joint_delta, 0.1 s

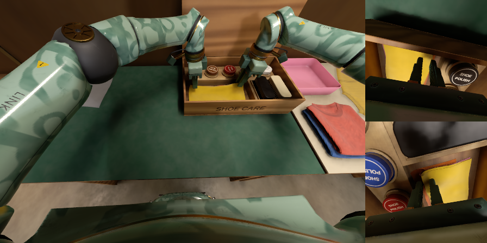R joints 102 44 -90 79 -118 100 -85, 614 -277 817, 0 10 -99, -100 2 1, 16. L joints 109 -11 -108 43 -96 90 -67, 613 -76 817, -1 -10 -99, 100 -3 -1, 16. Torso joints 184. Base. Head -3 60. Camera 206 -3 1198, 50 -2 -87, -5 -100 0

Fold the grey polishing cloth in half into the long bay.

R514484496468505514473503 L503479498446506523460503 B500500500 E500500
